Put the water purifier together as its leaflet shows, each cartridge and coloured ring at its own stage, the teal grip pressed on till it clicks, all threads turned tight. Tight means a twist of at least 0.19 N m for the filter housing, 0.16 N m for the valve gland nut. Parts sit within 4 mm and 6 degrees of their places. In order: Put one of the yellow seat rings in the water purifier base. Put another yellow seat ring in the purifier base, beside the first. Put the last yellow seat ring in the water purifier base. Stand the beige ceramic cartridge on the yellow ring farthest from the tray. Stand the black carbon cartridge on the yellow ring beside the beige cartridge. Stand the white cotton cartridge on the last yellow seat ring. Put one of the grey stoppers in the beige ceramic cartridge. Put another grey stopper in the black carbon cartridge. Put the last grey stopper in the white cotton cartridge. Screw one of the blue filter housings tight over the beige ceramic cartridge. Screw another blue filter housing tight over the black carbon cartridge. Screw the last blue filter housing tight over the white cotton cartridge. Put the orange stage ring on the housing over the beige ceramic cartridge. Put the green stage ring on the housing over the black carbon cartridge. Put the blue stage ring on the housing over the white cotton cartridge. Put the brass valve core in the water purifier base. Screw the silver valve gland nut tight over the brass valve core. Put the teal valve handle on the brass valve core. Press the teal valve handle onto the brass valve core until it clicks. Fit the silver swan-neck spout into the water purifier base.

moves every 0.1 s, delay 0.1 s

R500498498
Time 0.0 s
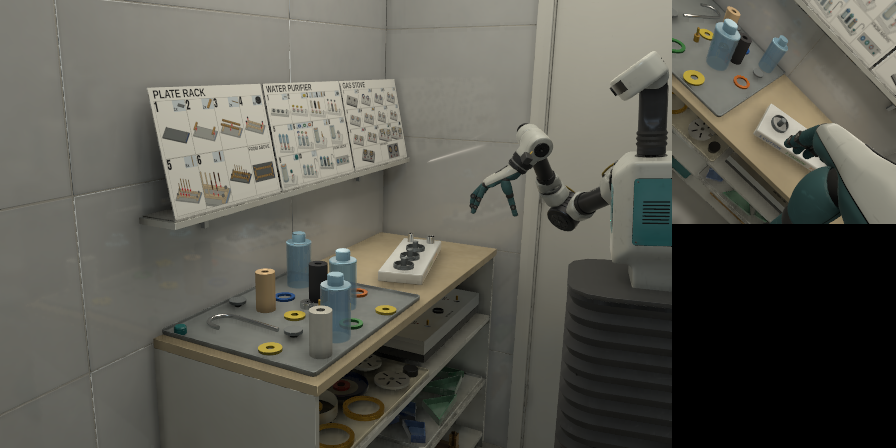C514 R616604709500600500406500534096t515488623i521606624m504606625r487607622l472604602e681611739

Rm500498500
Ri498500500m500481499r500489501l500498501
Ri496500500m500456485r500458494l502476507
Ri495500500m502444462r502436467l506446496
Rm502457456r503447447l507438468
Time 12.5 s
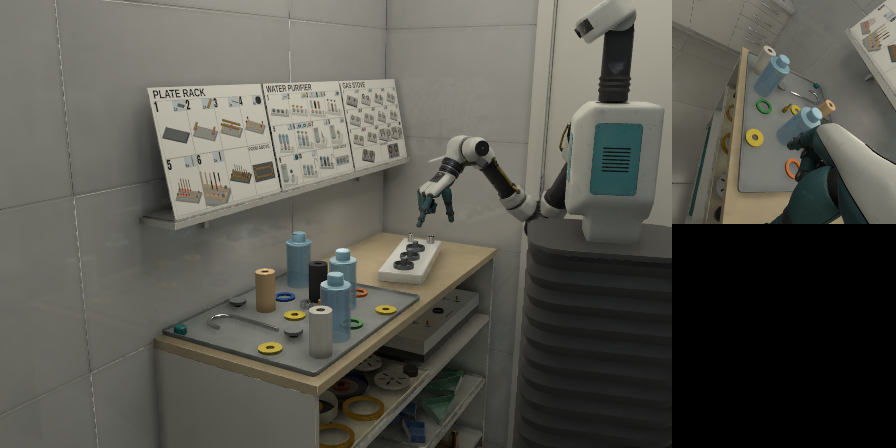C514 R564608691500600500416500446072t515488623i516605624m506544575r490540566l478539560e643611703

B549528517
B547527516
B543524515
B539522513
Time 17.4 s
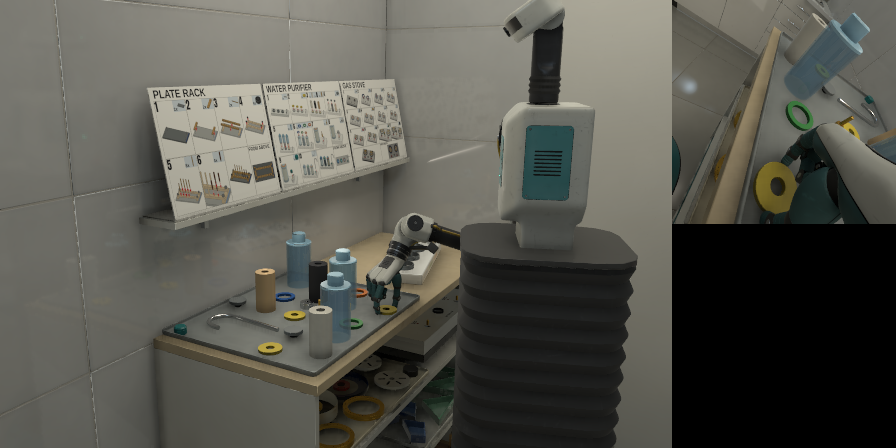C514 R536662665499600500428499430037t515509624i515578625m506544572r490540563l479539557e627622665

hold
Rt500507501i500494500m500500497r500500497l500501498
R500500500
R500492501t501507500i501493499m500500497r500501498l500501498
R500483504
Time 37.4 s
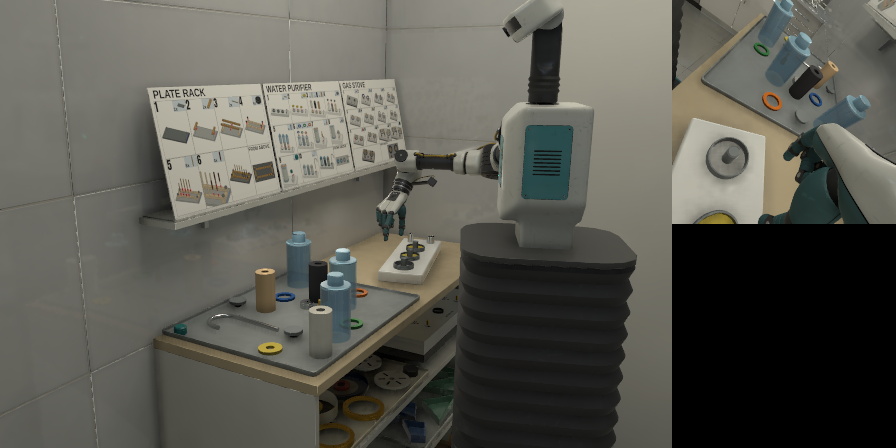C514 R544632751500600500433500426045t515506624i515588626m506544574r490541565l479539559e623567726

R480481465500509501500
R488487476500506500500r500499501
R495493488
hold
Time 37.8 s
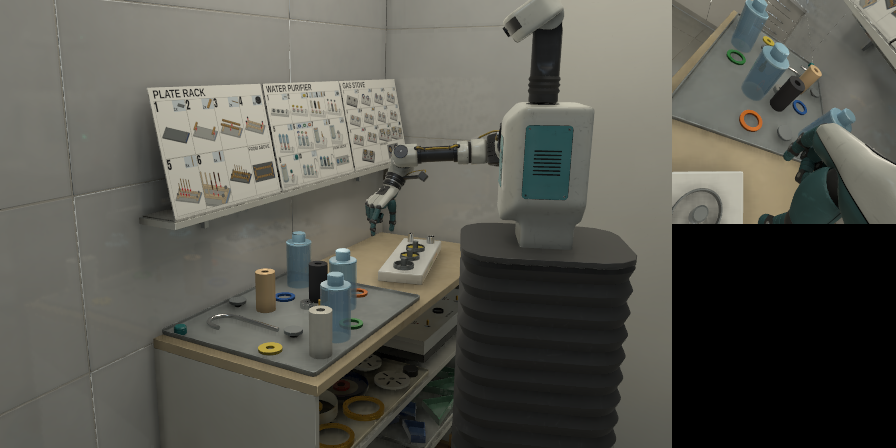C514 R537625738500600500426500433045t515506624i515588626m506544574r490540566l479539559e625561728

R500499499
hold
B501501501
B502504507
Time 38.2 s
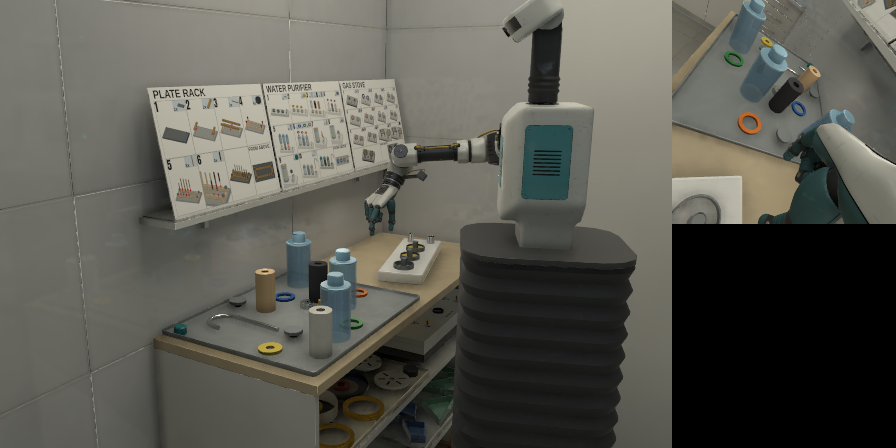C514 R537625738500600500426500433045t515506624i515588626m506544574r490540566l479539559e625561728

B502510517
R499498498500500500500 B503516530
B505523542
B506530553
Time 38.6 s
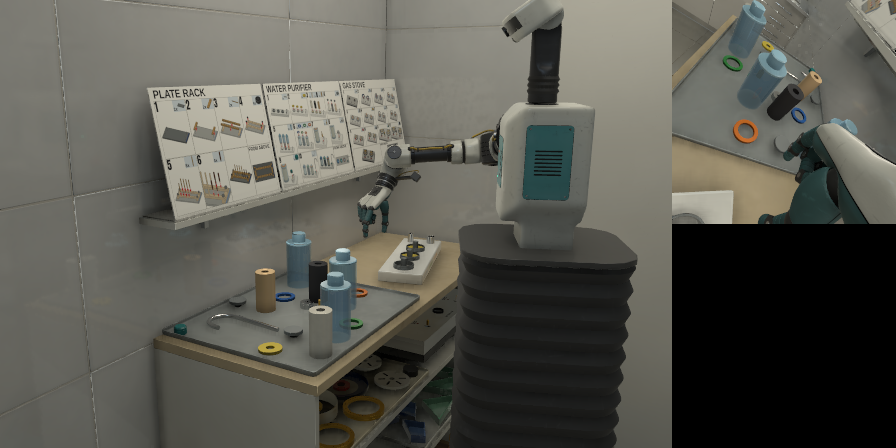C514 R527625729500600499430499429045t515506624i515588626m506544574r490540566l479539559e613560723

B507535562
B507539569
B508542575
B507544579
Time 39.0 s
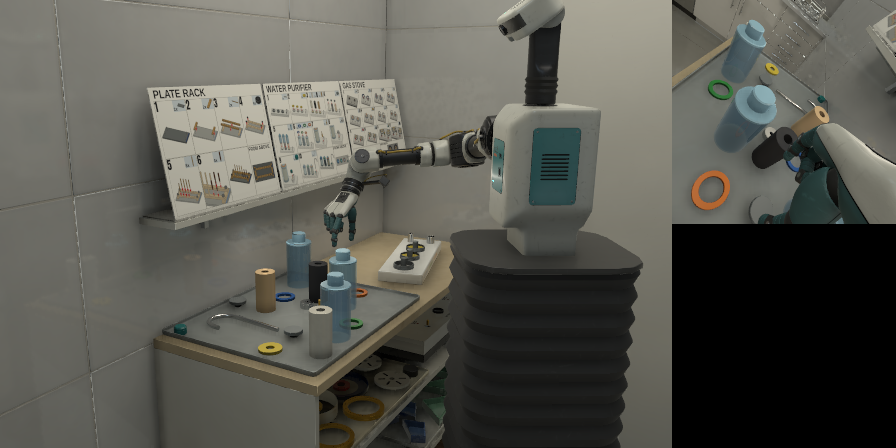C514 R499625697500600499445500417045t515506624i515588626m506544574r490540566l479539559e584560706

B507544579
B507544578
B507542575
B507540571
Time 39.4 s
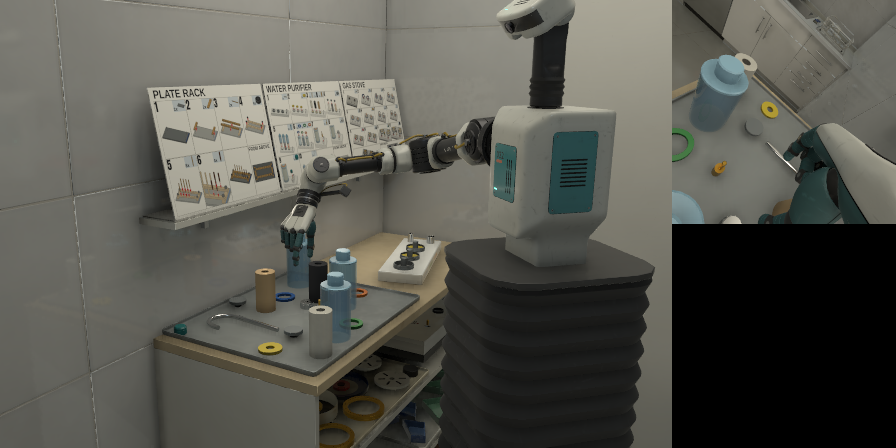C514 R475625651500600500465500406045t515506624i515588626m506544574r490540566l479539559e555561679

B507535563
B506530554
B505524544
B503518532
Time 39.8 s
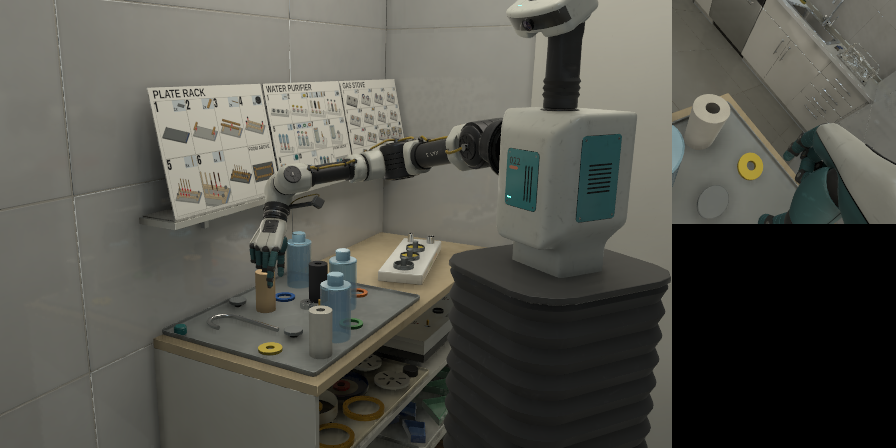C514 R464625613500600500482500402045t515506624i515588626m506544574r490540566l479539559e539561657

B502511519
hold
hold
hold
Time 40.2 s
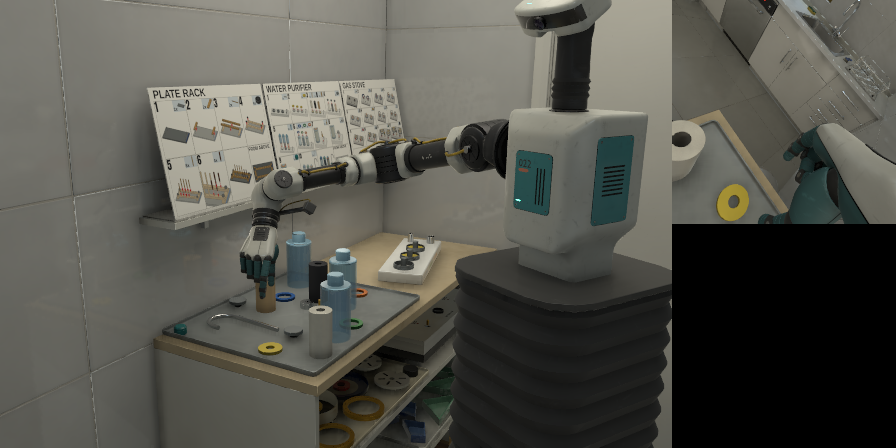C514 R462625602500600500487500401045t515506624i515588626m506544574r490540566l479539559e537561652

hold
hold
R503508502500497500500
R504520507500493500500
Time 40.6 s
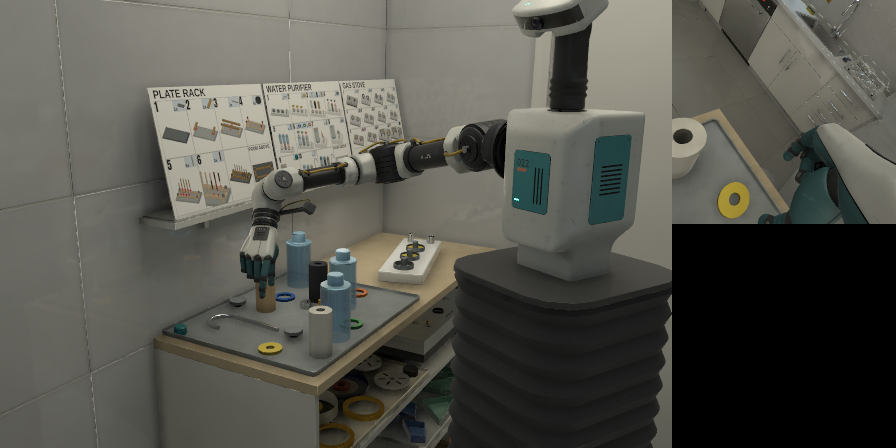C514 R462625603500600500487500401045t515506624i515588626m506544574r490540566l479539559e537562652

R504533508500488500500
R503539503500484500500
R502544494500485500500
R501544487501489500500
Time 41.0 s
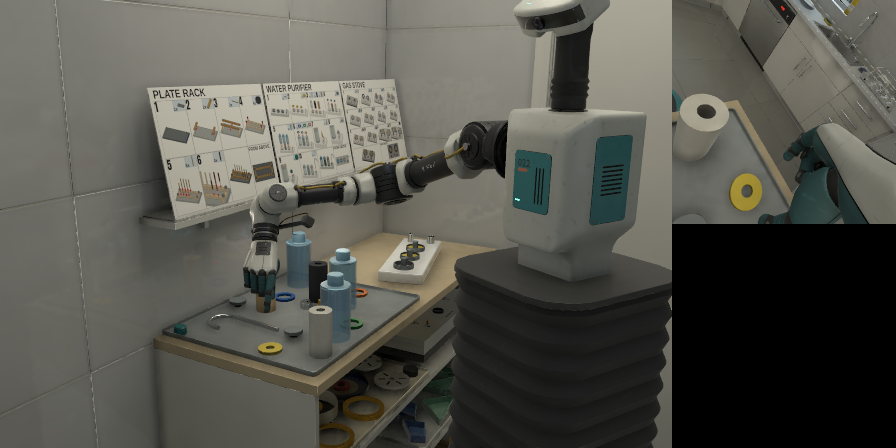C514 R463639605500600499504499400045t515506624i515588626m506544574r490540566l479539559e536582642

R501537488501494500500
R501529493
R501515499
hold
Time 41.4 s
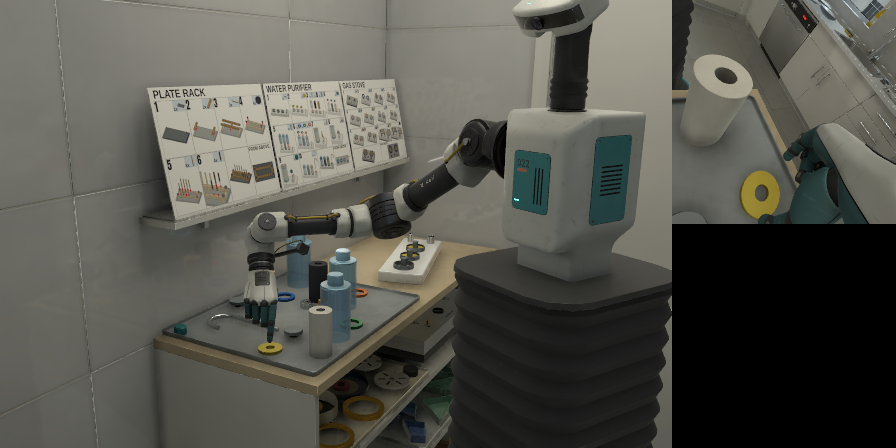C514 R463654602501600499512499401045t515506624i515588626m506544574r490540566l479539559e535592632

hold
hold
hold
hold
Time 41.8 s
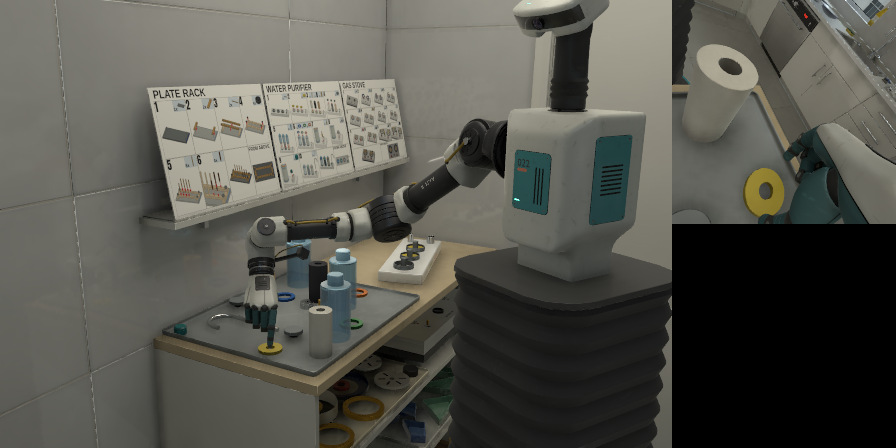C514 R463654602501600500511499401045t515506624i515588626m506544574r490540566l479539559e535592632

hold
R501498501
hold
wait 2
R501505500500499501500
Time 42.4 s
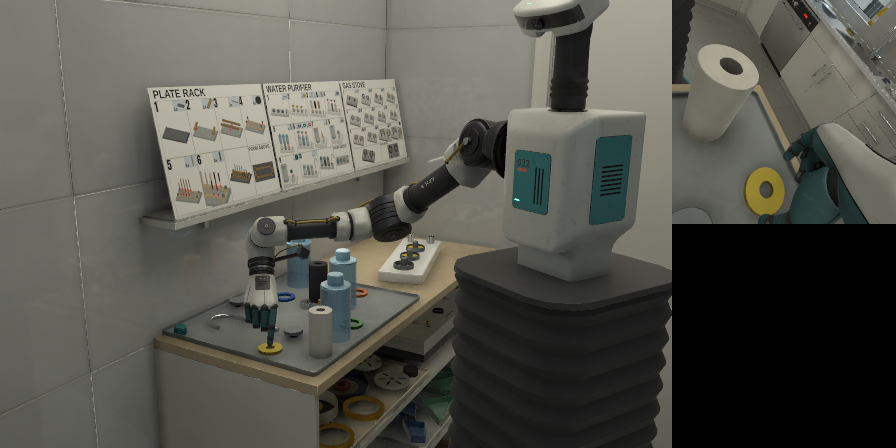C514 R463654602501600500511499401045t515506624i515588626m506544574r490540566l479539559e535591632

R501512500
R501515500
R501513499
R501510499
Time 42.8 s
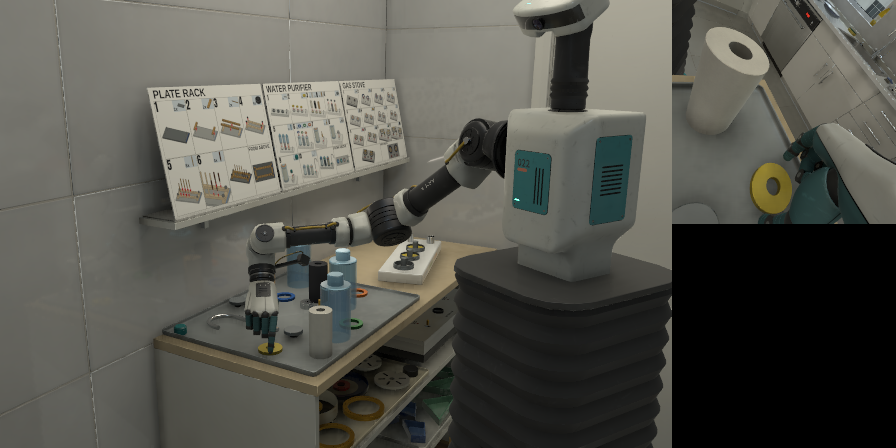C514 R463660603500600499512499401045t515506624i515588626m506544574r490540566l479539559e534594629

R501508499
R501504499
Ri500501500
Rt499505500i500497500m500500498r500501498l500500499
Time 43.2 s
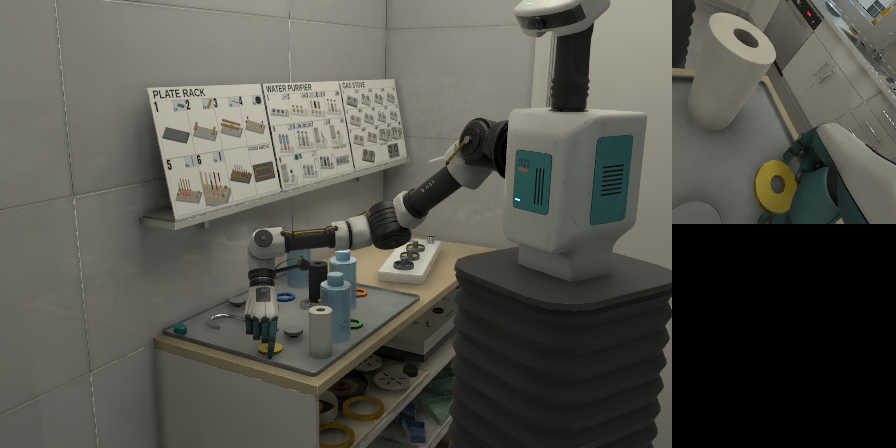C514 R463662602499600499512499401045t516506624i515588626m506544574r490540566l479539559e534595627

Rt500506500i501496500m500500497r500500497l500500497
hold
Rt500506500m500500497r500500497
Rt500506500i501495500m500500497r500500497l501501498
hold
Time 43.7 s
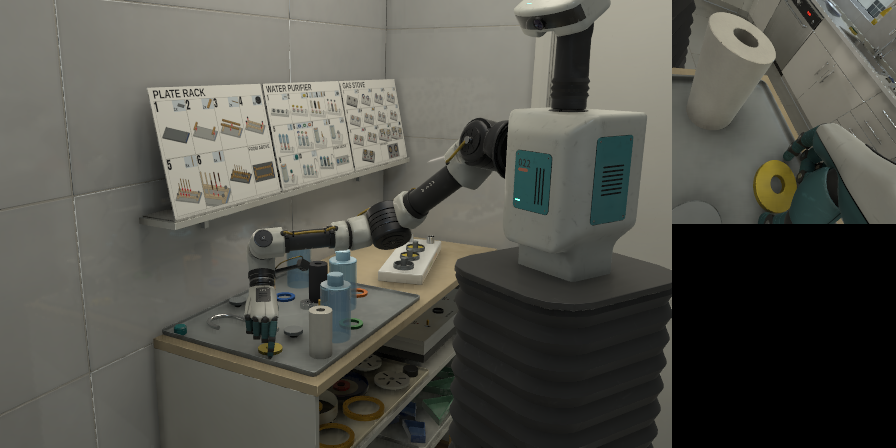C514 R463662602499600499512500401043t516508624i515587626m506544570r490540562l479539556e534595627

Rt499506500i500495500m500500497r500501498l500501498
hold
Rt500508500i500494500m500500498r500501498l500501498
Rt500509500i500493500m500501498r500501498
Ri500492500m500501498r500501498l500501498
Rt500509500i500493500m500501498r500501498
Rt500508499i501493499
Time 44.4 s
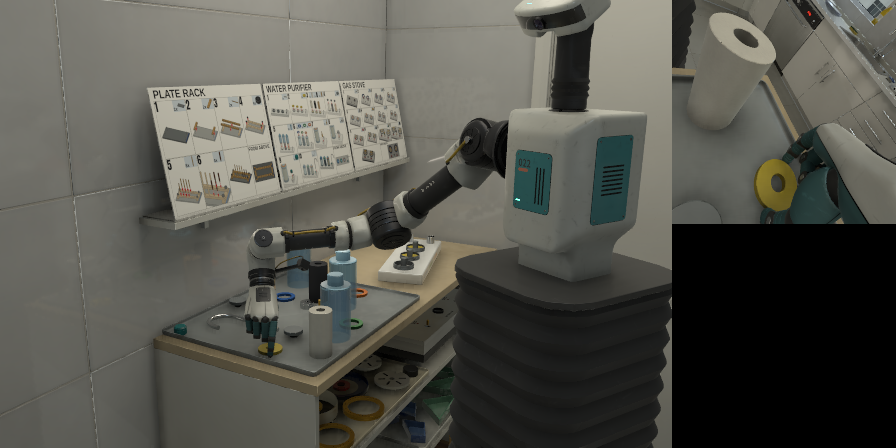C514 R463661603499600500512500401036t515513625i515582625m506545565r490542558l478541553e534595627

hold
Rt500509499i501493499m500500499r500501499l500500499
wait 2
R501493499
R501483499
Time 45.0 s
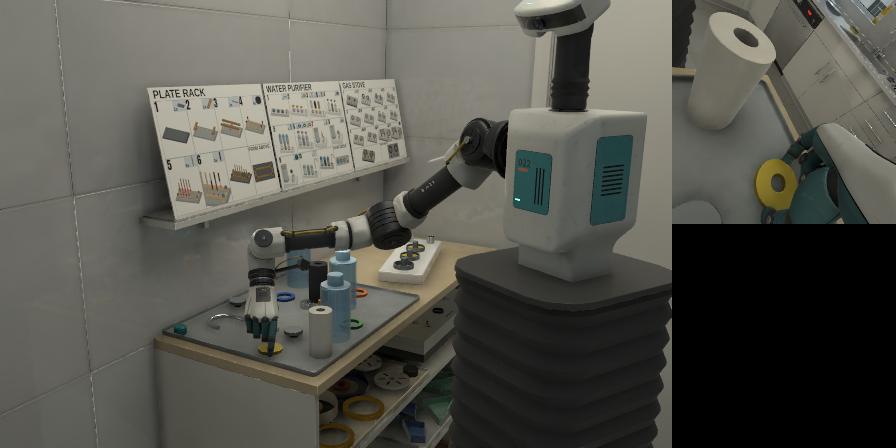C514 R463662603499600500512500401035t515513624i515581625m506545564r490543557l478542551e534595628

R501469500t501509499i501492500
R502460499
R501451499500501500500
R500447499
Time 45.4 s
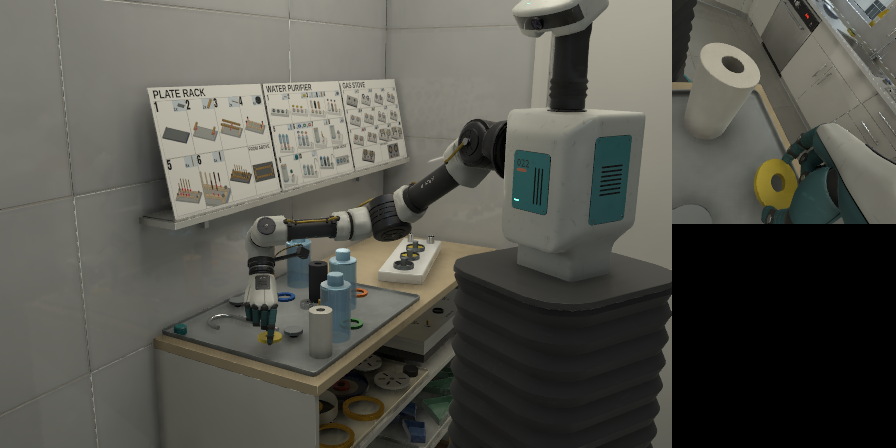C514 R463650602499600500512500401034t515514624i515581625m506545564r490543557l478542551e535587636

R498445500500502500500
R496445499500503500500
R494446500500507500500
R492449502500510500500
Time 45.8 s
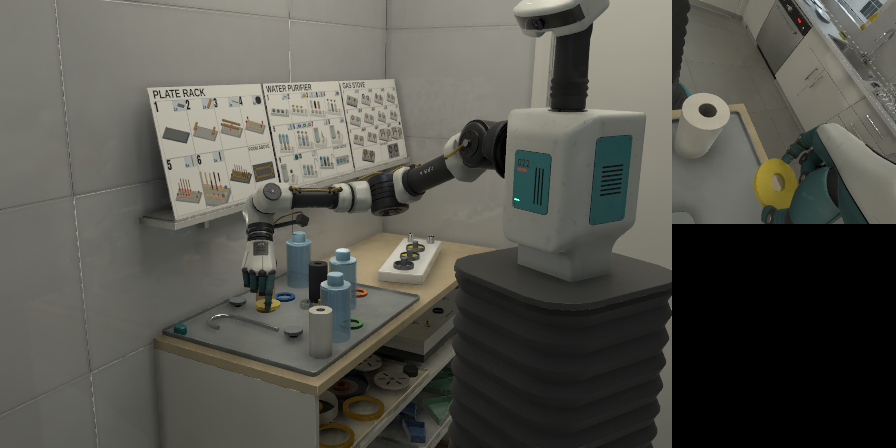C514 R462629602499600500509500400034t515514624i516581625m506545564r490543557l478542551e534573645

R494457503500511500500
R498468502499509500500
R501481501
hold
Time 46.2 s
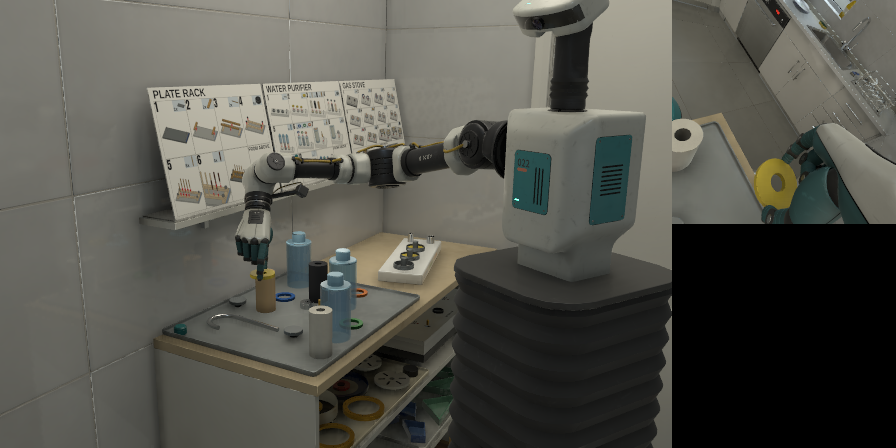C514 R460613604499600500495500400034t515514624i516581625m506545564r490543557l478542551e534559651

R501498499
hold
hold
B500499497
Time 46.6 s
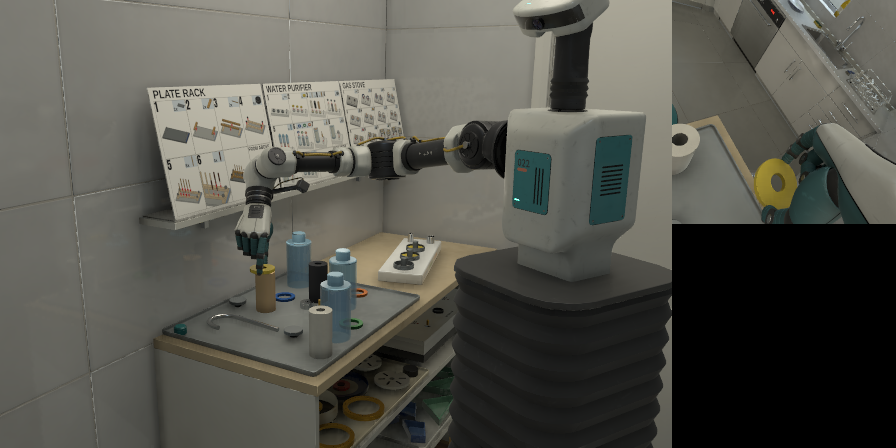C514 R460613604499600500495500400034t515514624i516581625m506545564r490543557l478542551e534559651

B498496489
B496491477
B494487464
B492483452
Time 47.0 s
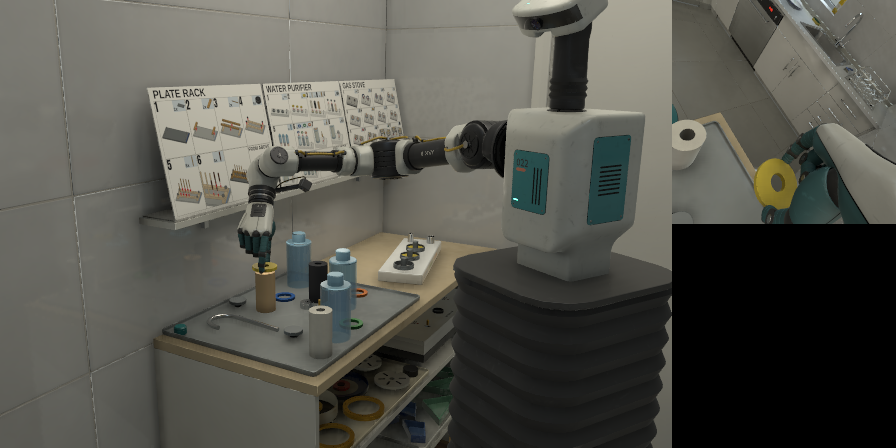C514 R462613612499600500491500400034t515514624i516581625m506545564r490543557l478542551e540559658

B491479443
Rt502509500i500492500 B489476434
B488474427
B487472423
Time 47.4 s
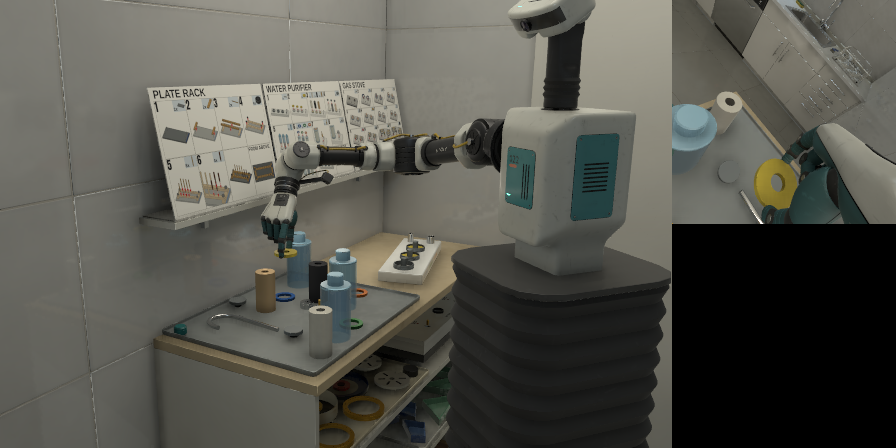C514 R475613647499600500473500404034t516515624i515581625m506545564r490543557l478542551e562559679

B486472421
B486472420
B486472422
B487474427
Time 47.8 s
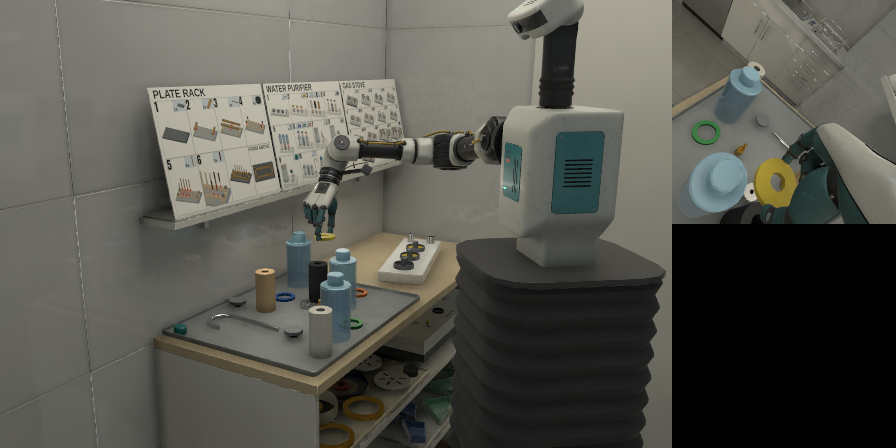C514 R501613688499600500452499412034t516515625i515582626m506545564r490543557l478542551e593559699

B489476432
B490479440
Rt500508499 B492482450
B494486461
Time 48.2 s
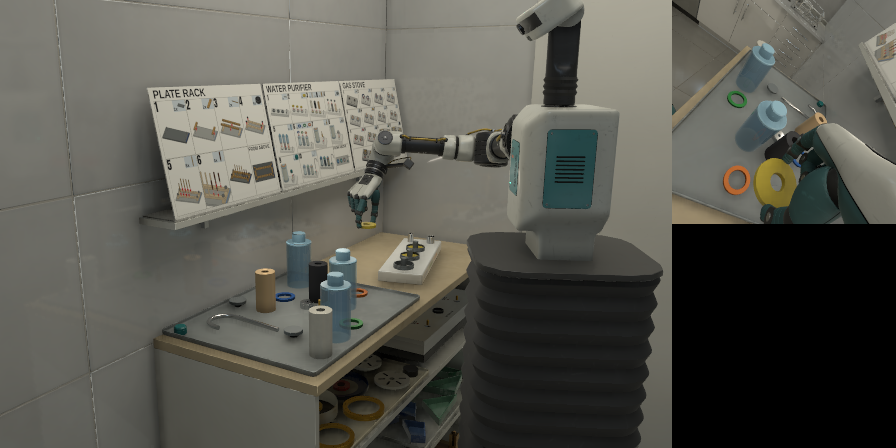C514 R530613716499600500436499423034t516515625i515582626m506545564r490543557l478542551e620559709

B496490473
B498495486
hold
hold
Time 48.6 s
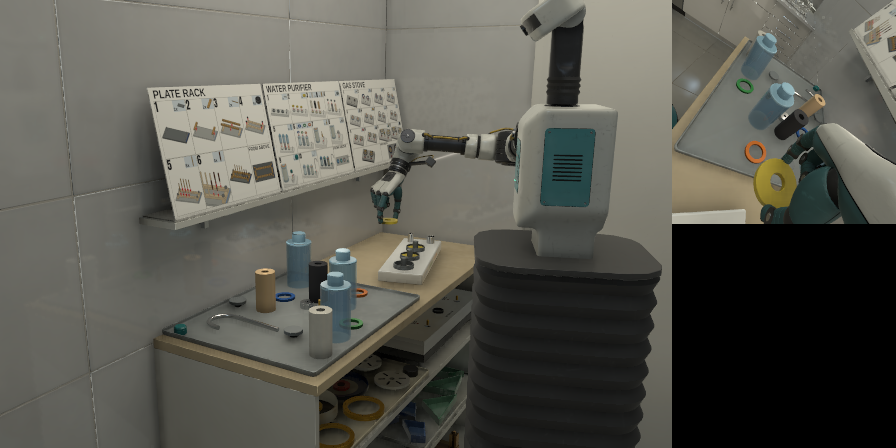C514 R541613725499600500431499428034t516515625i515582626m506545564r490543557l478542551e628559711

hold
hold
hold
hold
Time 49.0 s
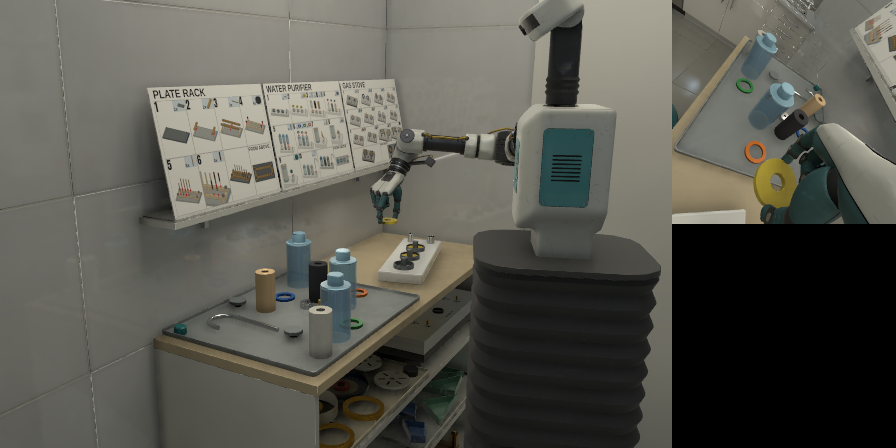C514 R541613724499600500431500427034t516515625i515582626m506545564r490543557l478542551e628559711

hold
Rt499508499i501491499
hold
hold
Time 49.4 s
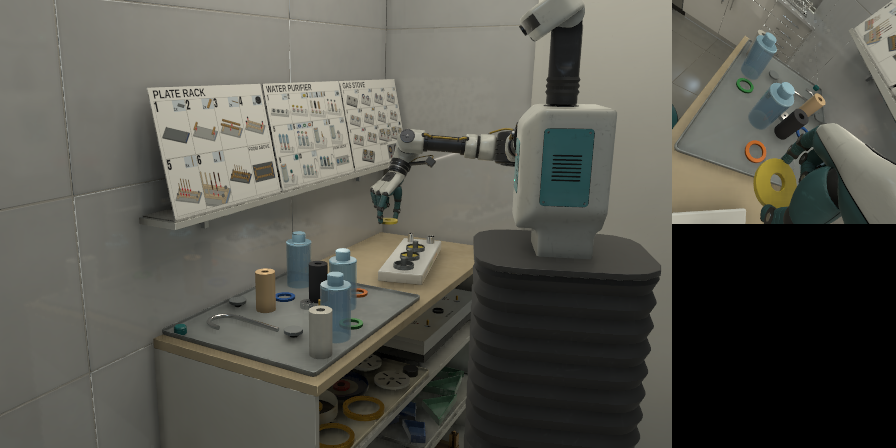C514 R541613724499600500431500427034t516515625i515581626m506545564r490543557l478542551e628559711

R501500499
R501511504500501500500
R503523510500502500500
R514531518500503500500
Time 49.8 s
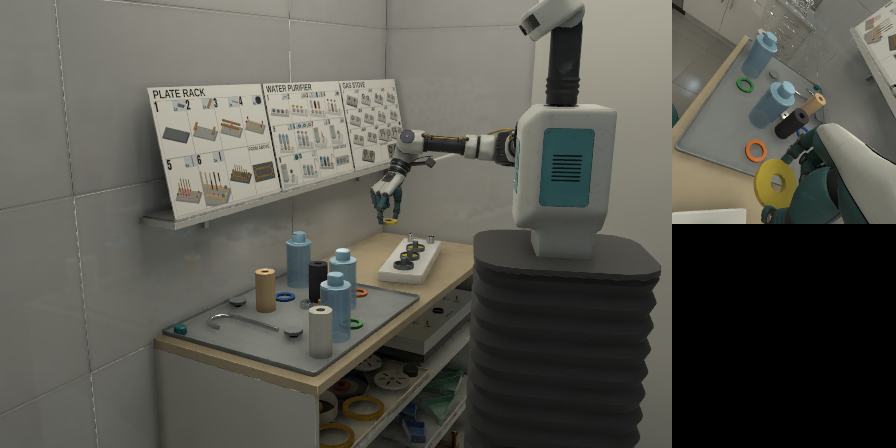C514 R541616726499600500431500428034t515514625i515581625m506545564r490543557l478542551e627563710

R527533526
R534536528501502499500
R532538524
R521536515
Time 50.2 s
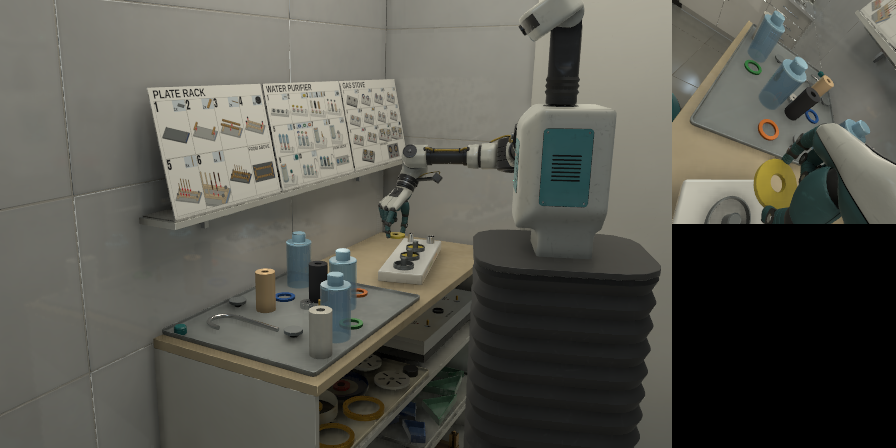C514 R551630736500600500428500430034t515514625i515581625m506545564r490543557l478542551e629565710

R511531507
R503518500
hold
hold
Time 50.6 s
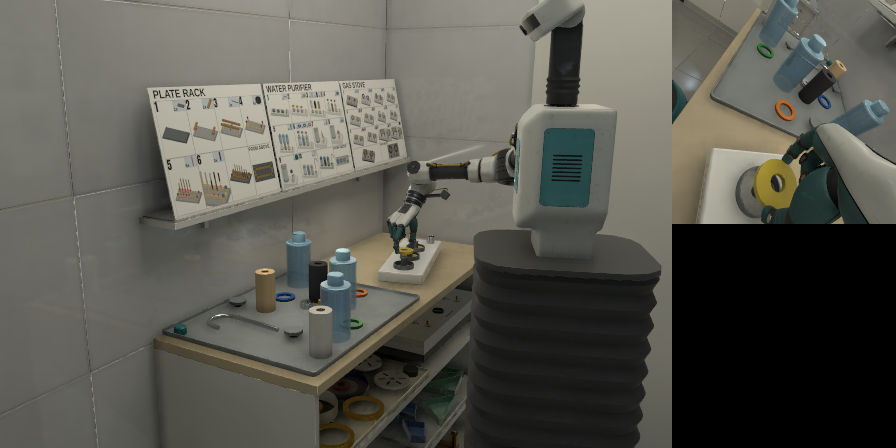C514 R555641739500600500428500430034t515514625i515581625m506545564r490543557l478542551e628572707

hold
hold
R500504499t502509499
R500510499
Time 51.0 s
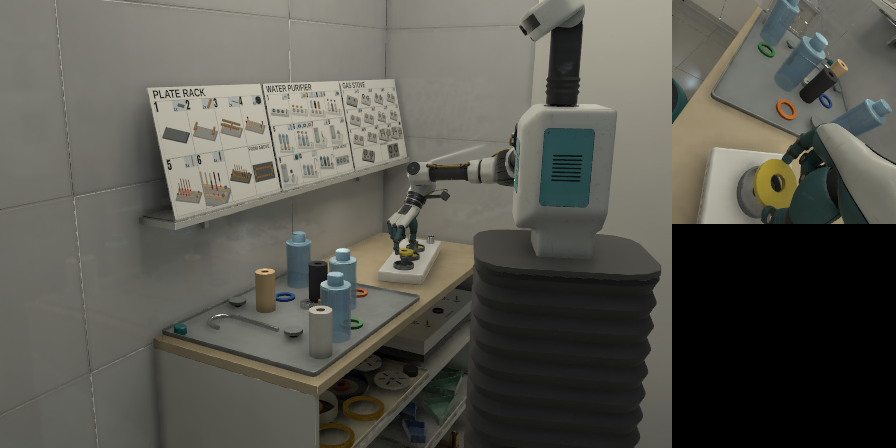C514 R555641739500600501428500430034t515514625i515581625m506545564r490543557l478542551e628573707

R500514499
R500513499500500499500
R500512498
R500510498
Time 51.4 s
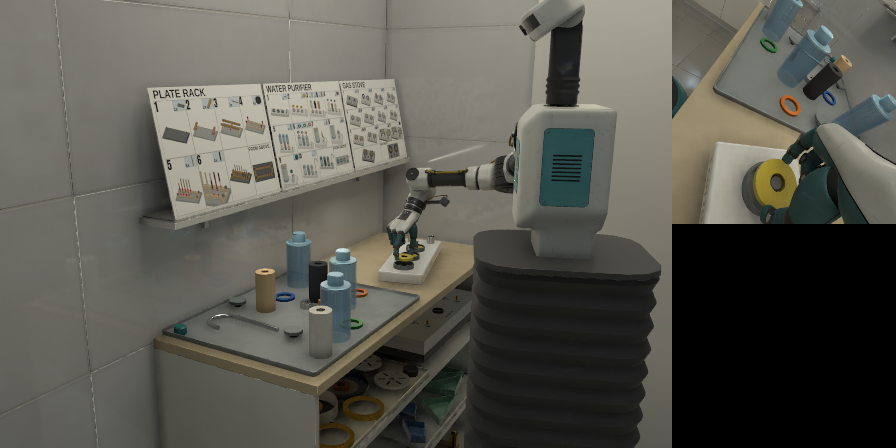C514 R555647739501600500428500430034t516514625i515581625m506545564r490543557l478542551e625578705

R501505498
hold
hold
hold
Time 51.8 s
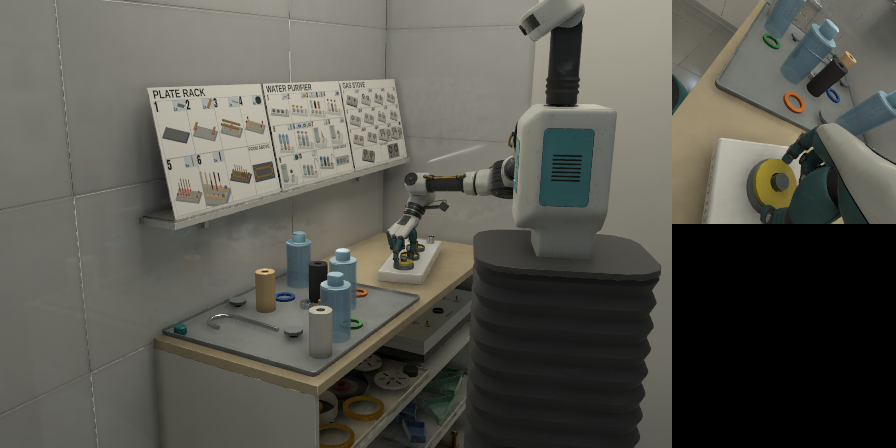C514 R555650739501600500428501430034t516514625i515581625m506545564r490543557l478542551e624580704

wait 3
R501498499
hold
Rt499509499
hold
hold
Rt500504500i500496500
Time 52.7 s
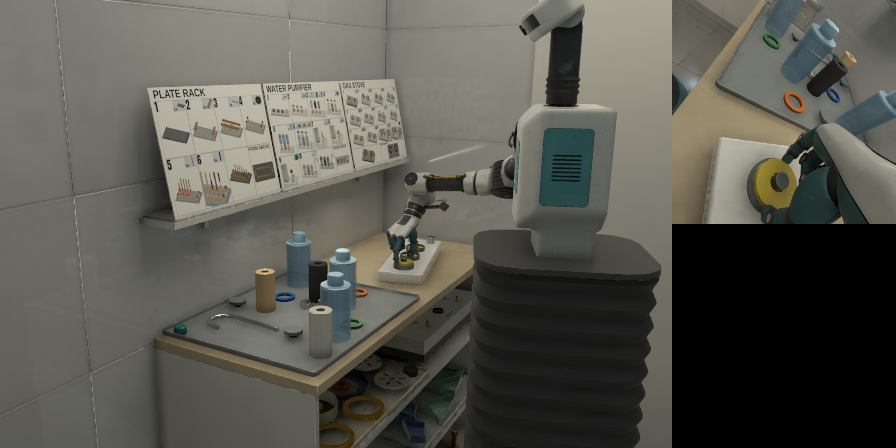C514 R555650739501600500428501430034t515515624i515581625m506545564r490543557l478542551e624580704

Rt501500500i500499500
Rt501498500i500502500
Rt501496500i500504500
Rt500492500i500507500m500499503r500499502l500500501
